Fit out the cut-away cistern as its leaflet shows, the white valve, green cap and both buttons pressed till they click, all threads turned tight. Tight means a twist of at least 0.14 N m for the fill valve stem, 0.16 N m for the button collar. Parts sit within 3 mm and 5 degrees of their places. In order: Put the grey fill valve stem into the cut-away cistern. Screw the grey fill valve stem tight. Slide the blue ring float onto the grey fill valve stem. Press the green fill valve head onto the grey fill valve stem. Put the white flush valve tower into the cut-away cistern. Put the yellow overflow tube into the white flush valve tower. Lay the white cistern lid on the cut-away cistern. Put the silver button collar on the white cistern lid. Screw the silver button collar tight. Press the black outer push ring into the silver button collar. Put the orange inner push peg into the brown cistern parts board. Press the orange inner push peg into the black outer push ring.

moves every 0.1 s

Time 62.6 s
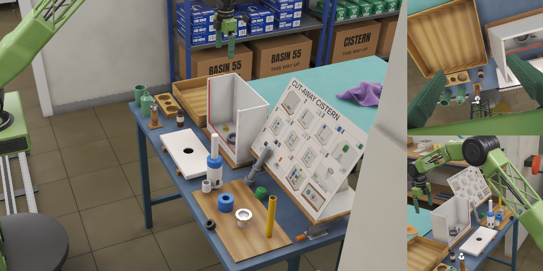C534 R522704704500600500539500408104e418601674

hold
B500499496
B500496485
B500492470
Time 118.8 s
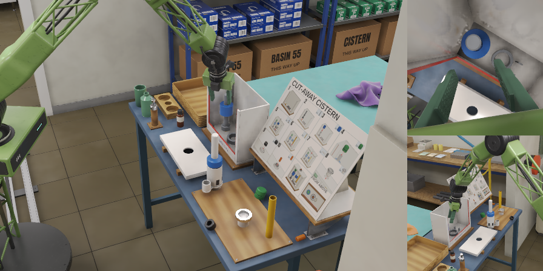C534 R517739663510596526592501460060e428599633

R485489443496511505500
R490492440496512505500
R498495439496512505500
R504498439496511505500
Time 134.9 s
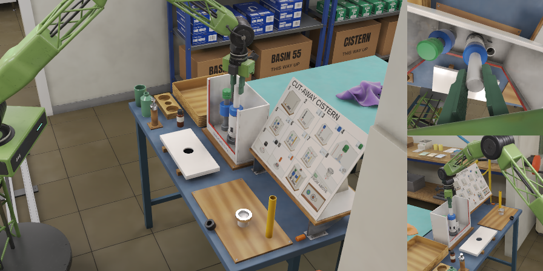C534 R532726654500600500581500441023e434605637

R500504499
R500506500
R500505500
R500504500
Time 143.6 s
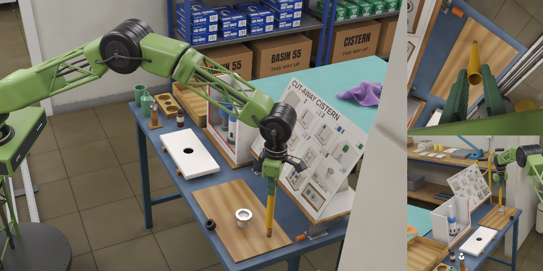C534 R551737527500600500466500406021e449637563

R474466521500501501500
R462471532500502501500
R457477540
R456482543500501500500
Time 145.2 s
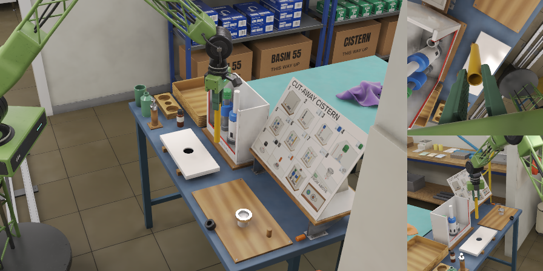C534 R514720618500600500457500410021e419589615

R531508555500502500500
R536510550
R538513542501501500500
R535515533501501499500
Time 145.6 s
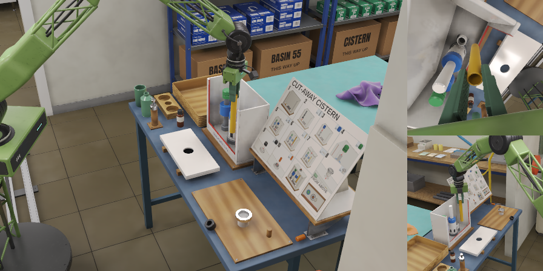C534 R528724637499600500455499411021e431601627

R526516521
R516514512
R508509504
hold
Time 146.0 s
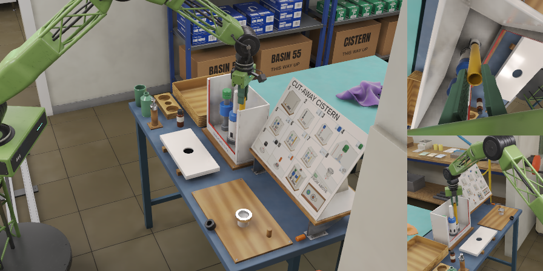C534 R537730643500600500455500411021e438608631

hold
hold
hold
R500501500
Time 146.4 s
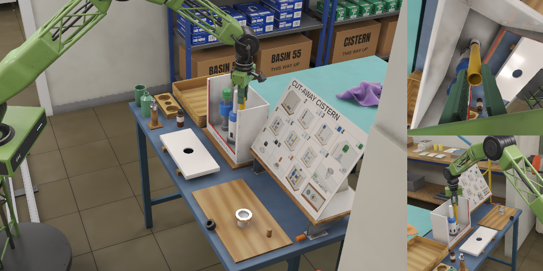C534 R537730643500600500455500411021e437608631

R500503500
R500505500
R500505500
R500505500
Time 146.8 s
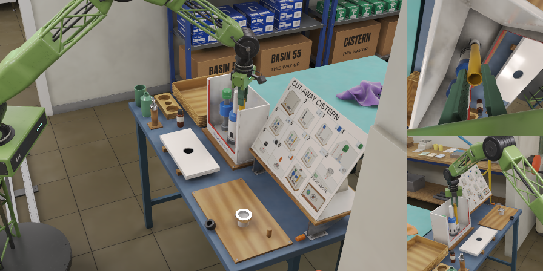C534 R537732643500600500455500411021e438609631

R500506500
R500505500
R500505500
R500505500
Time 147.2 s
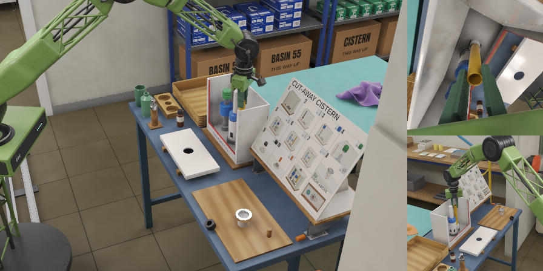C534 R537734643500600500455500411021e439610631

R500505500
R500505500
R500504500
R500505500
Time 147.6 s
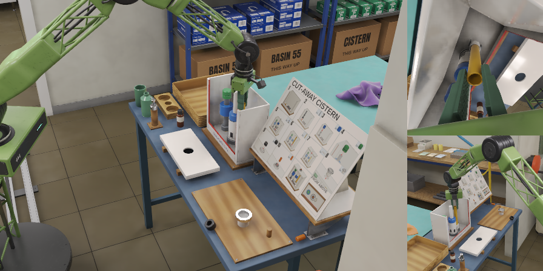C534 R537737643500600500455500411021e440611631

R500505499
R500505500
R500504500
R500504500
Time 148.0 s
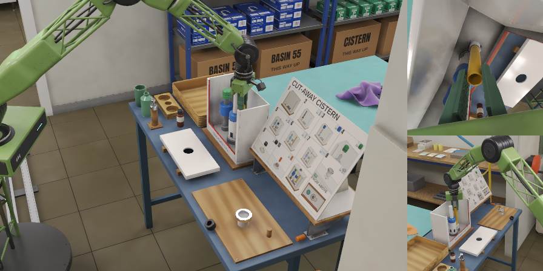C534 R537739643500600500455500411021e441612631

R500505500
R500504500
R500502500
hold
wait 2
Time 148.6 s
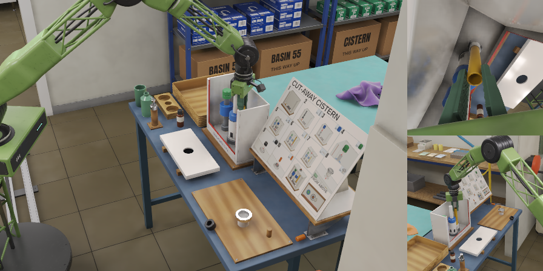C534 R537740643500600500455500411021e441613631

R500500500500500501510
hold
hold
hold
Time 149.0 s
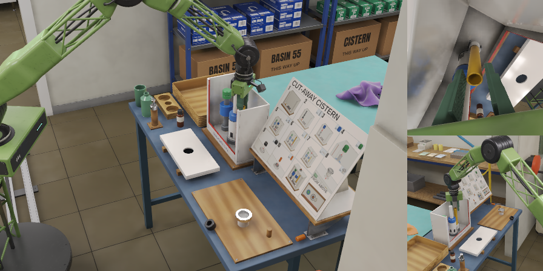C534 R537740643499600500455500411031e441613631

hold
hold
R500487500
R500473500
R496460499500502499500
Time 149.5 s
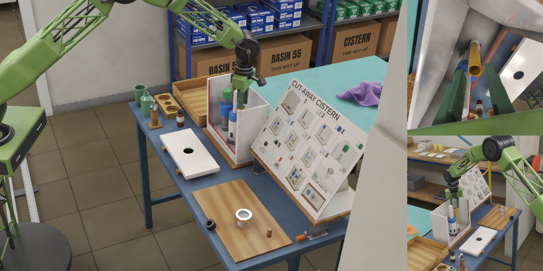C534 R537732643500600500454500411031e439610631

R493454498500505500538
R482453495500508500500
R471461491500511500500
R458479488500512500500
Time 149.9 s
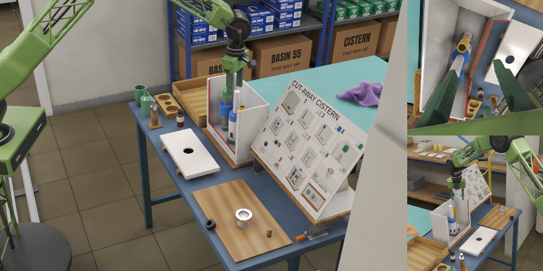C534 R529715641500600500445500417058e427597629

R451500486500512500500
R450518486500513501500
R451529486500513501500
R455537487500513501500
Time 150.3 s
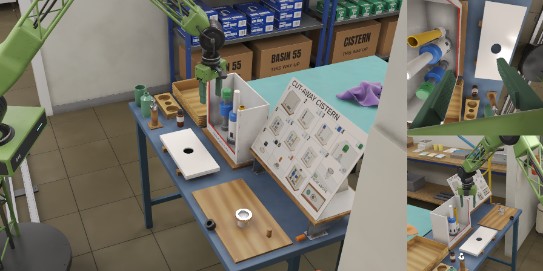C534 R507721635500600500429501429069e416587626

R457540488499513500500
R461544489499513500500
R464546490500513501500
R467548490500513501500
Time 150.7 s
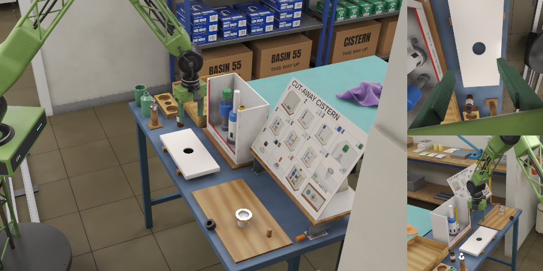C534 R488743630500600500415500447069e416587625

R469550491500513500500
R475546493500511500500
R481541494500507500500
R488532496500504500500
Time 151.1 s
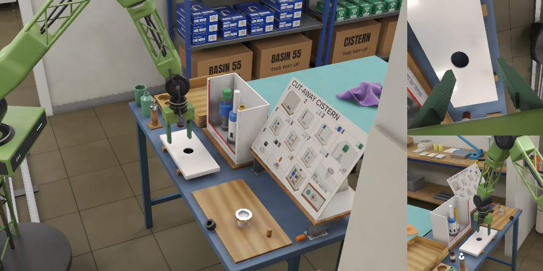C534 R477763627500600500409500460069e425595624

R493523498
R498511500
hold
hold
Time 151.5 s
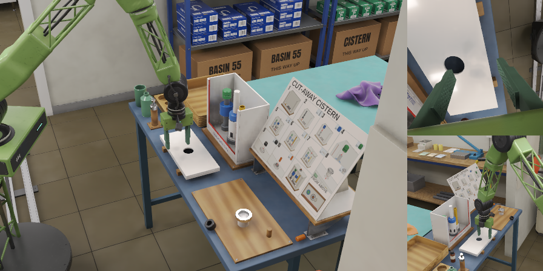C534 R476767627500600500408500460069e429598624

R500500500
hold
R500504500
R500511500
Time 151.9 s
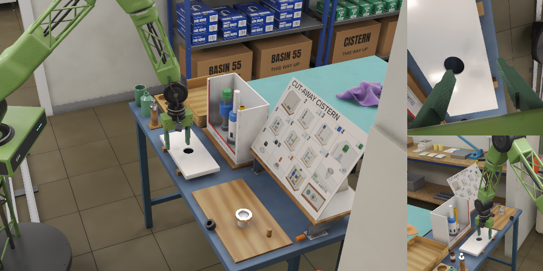C534 R476768627500600500408500460069e429599624

R500517499
R499519499
R499519500
R500516500
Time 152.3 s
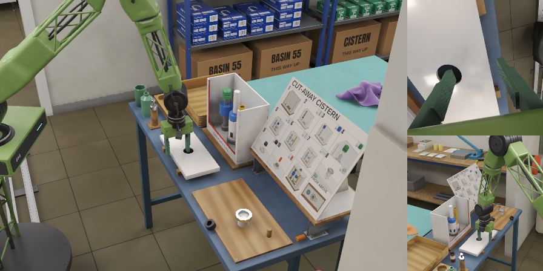C534 R476776627500600500408500460069e434604624

R500509500
R500504500
hold
hold
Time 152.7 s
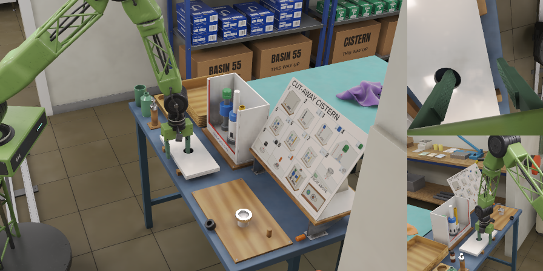C534 R476778627500600500408500460069e436606624

R500499500500500500460
R500500500500500500460
R500500500500500500460
R500500500500500500460
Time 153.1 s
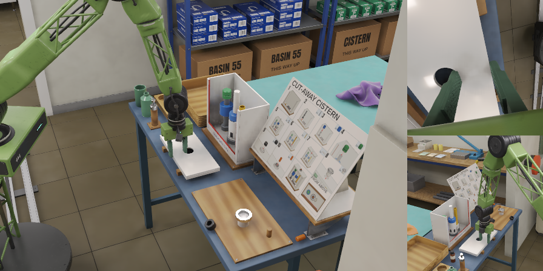C534 R476778627500600500408500460046e436606624

R500500500500500500460
R500500500500500500490
R500499500500500500490
R500499500500500500490
hold
R500500500
hold
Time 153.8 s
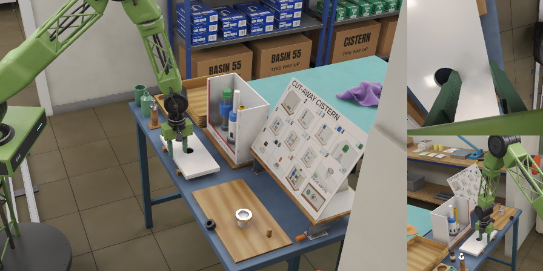C534 R476778627500600500408500460046e436606624

hold
hold
R500488500
R500475500
R498462501
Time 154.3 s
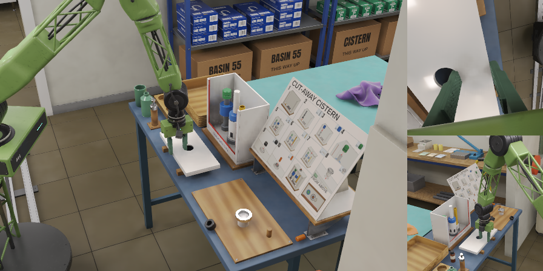C534 R476773627500600500408500460046e433602624

R498455501
R497450502
R498449503
R499449505
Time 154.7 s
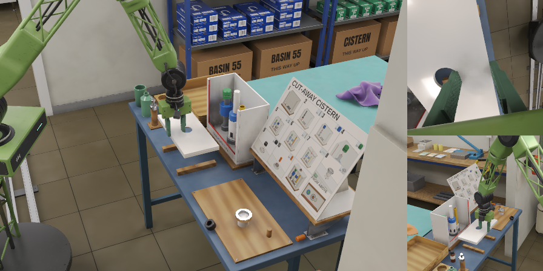C534 R475752628500600500408500460046e418588624

R500450506
R504451508
R508452511
R515454513
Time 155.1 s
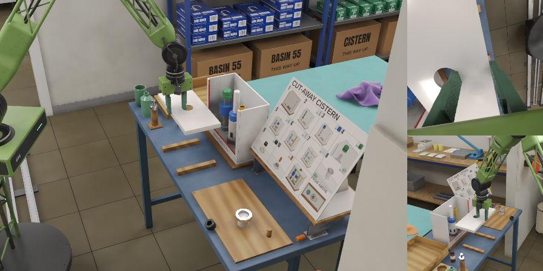C534 R477730632500600500408500460046e403578625

R522457515
R530465517
R536471518
R541479518
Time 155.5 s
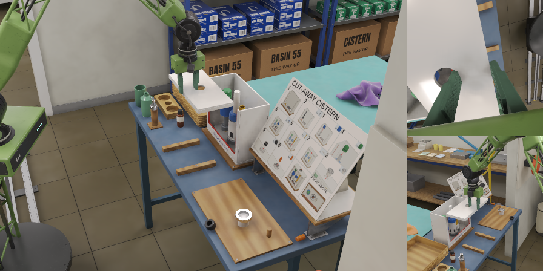C534 R489714638500600500408500460046e401576627

R545487519
R547495518
R547501516
R543508514
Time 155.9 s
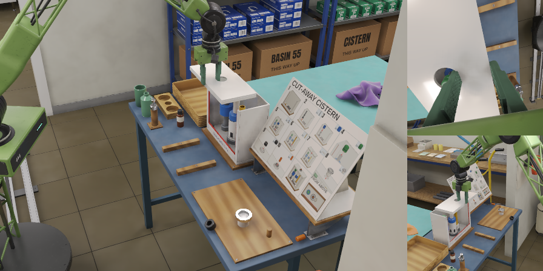C534 R510710646500600500408499460046e413585631

R538514512
R526516508
R514515505
R506508502
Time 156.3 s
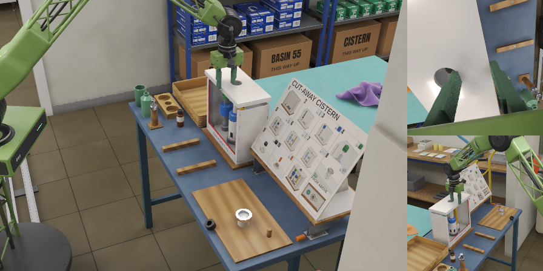C534 R522717649500600500408500460046e424595634

hold
hold
hold
R500500500
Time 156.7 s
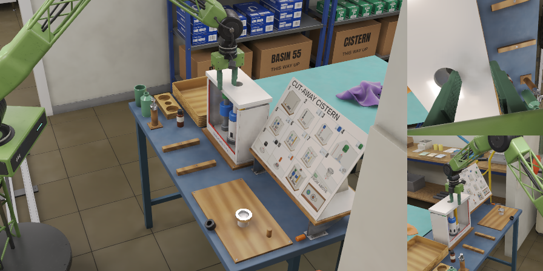C534 R522718649500600500408500460046e424595634

R500501500
R499502501
R499503501501500499500
R499503501
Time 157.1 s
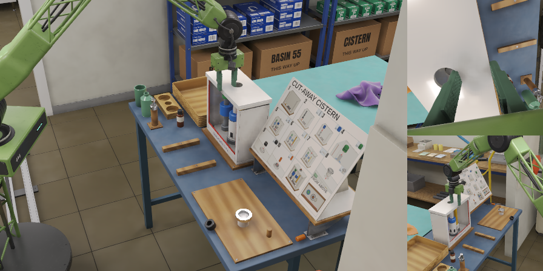C534 R522719650500600500408500460046e424595634

R500503500
R500504500
R500504500
R500504500
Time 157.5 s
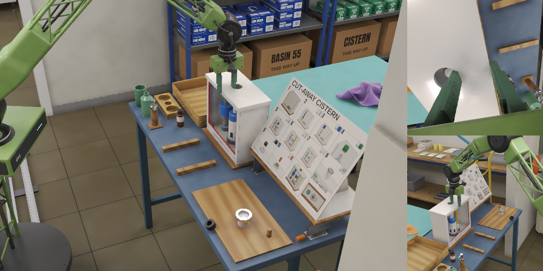C534 R522721650501600500408501460046e425596634

R500505500
R500505500
R500505500
R500504500
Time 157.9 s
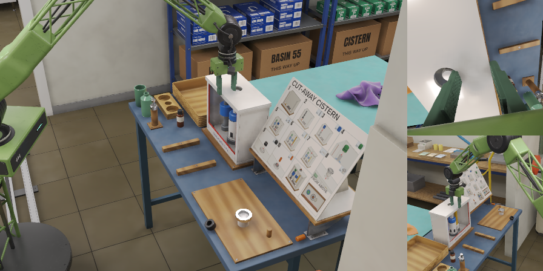C534 R522723650501600500408501460046e426597634

R500502500
hold
hold
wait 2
R500500500500500500510
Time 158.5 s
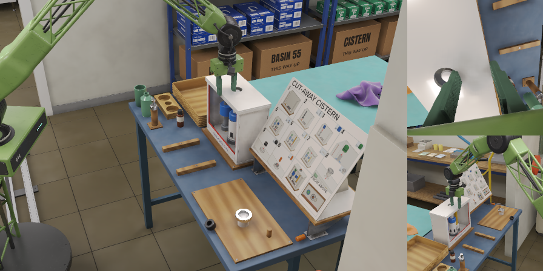C534 R522724650501600500408501460047e426597634

hold
hold
hold
hold
hold
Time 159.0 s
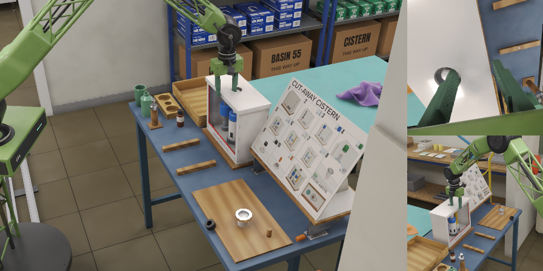C534 R522723650501600500408501460056e426597634

R500488499
R498476496500499500522
R492472483500495500500
R487477469500491500500
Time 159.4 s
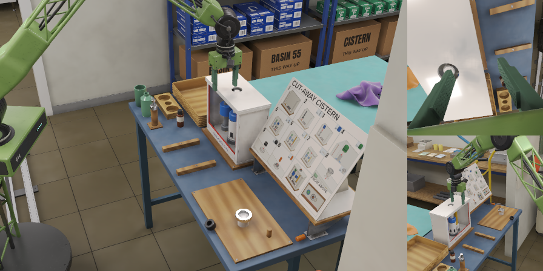C534 R520714645501600500411501455077e422593632

R485488454500487500500
R485498446500483500500
R489507441500481501500
R492512441500481501500
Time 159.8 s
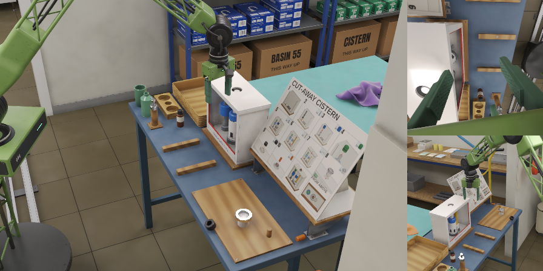C534 R513714621501600501425501434078e417587620

R497516441499481500500
R500518441499481500500
R504519442499481500500
R506521443500481500500
